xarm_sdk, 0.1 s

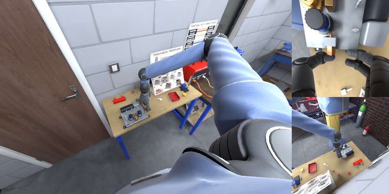R 682 -305 39, 0 0 -100, 100 4 0, 28, tips 0 -25 159, 15 25 161, -15 24 160. Base. Camera 130 -45 815, 62 -30 -72, -44 -90 0
arm.set_servo_cartesian([681.9, -305.2, 39.3, -179.8, 0.0, 92.4])
arm.set_gripper_position(154)
arm.move_thumb(0.0, -25.5, 158.5)
arm.move_index(15.2, 25.0, 160.7)
arm.move_middle(-15.2, 24.2, 160.4)
base.move(0.0, 0.0, 0.0)

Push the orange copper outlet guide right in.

arm.set_servo_cartesian([681.6, -304.6, 39.7, -179.9, 0.1, 92.0])
arm.set_gripper_position(156)
arm.move_thumb(0.0, -25.8, 158.7)
arm.move_index(15.2, 25.0, 160.6)
arm.move_middle(-15.2, 24.3, 160.3)
base.move(0.0, 0.1, 0.0)
